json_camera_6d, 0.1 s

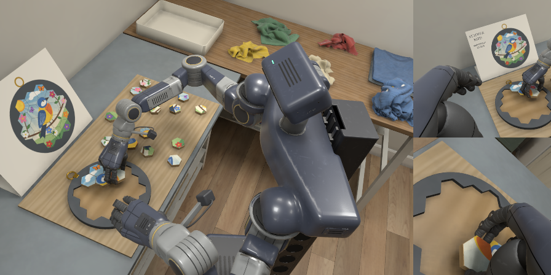R -309 130 1280, -13 67 73, -36 65 -66, 44, tips 15 14 124, 24 74 125, 6 73 125, -10 42 58, -22 41 53. L -134 174 826, -10 21 97, 86 51 -2, 96, tips 15 12 123, 21 -106 124, 4 -106 125, -13 -107 122, -28 -104 102. Base. Camera 1122, 13 -67 -73
{"right": {"position": [-0.309, 0.130, 1.280], "rotation": [0.924, 0.348, -0.160, -0.362, 0.655, -0.664], "gripper": 0.044, "thumb": [0.015, 0.014, 0.124], "index": [0.024, 0.074, 0.125], "middle": [0.006, 0.073, 0.125], "ring": [-0.010, 0.042, 0.058], "little": [-0.022, 0.041, 0.053]}, "left": {"position": [-0.134, 0.174, 0.826], "rotation": [0.502, -0.833, 0.231, 0.859, 0.511, -0.023], "gripper": 0.096, "thumb": [0.015, 0.012, 0.123], "index": [0.021, -0.106, 0.124], "middle": [0.004, -0.106, 0.125], "ring": [-0.013, -0.107, 0.122], "little": [-0.028, -0.104, 0.102]}, "base": [0.000, 0.000, 0.000]}

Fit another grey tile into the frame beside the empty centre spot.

{"right": {"position": [-0.310, 0.133, 1.282], "rotation": [0.930, 0.336, -0.149, -0.346, 0.661, -0.666], "gripper": 0.030, "thumb": [0.014, 0.021, 0.123], "index": [0.024, 0.070, 0.124], "middle": [0.006, 0.069, 0.124], "ring": [-0.011, 0.042, 0.057], "little": [-0.021, 0.040, 0.053]}, "left": {"position": [-0.134, 0.174, 0.826], "rotation": [0.502, -0.833, 0.232, 0.859, 0.511, -0.024], "gripper": 0.096, "thumb": [0.015, 0.012, 0.123], "index": [0.021, -0.106, 0.124], "middle": [0.004, -0.106, 0.125], "ring": [-0.013, -0.107, 0.122], "little": [-0.028, -0.104, 0.102]}, "base": [0.000, 0.000, 0.000]}
